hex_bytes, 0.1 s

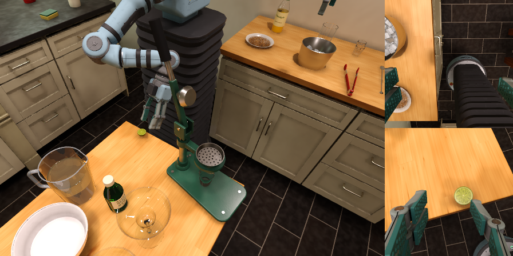R -125 627 597, -32 83 -47, -67 15 73, 58. L 543 348 974, 0 100 0, -56 0 -83, 120. Camera 702, 4 74 67, 100 -5 0

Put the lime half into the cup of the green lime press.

80A83E7F47D57FA82D842800800800800800800000
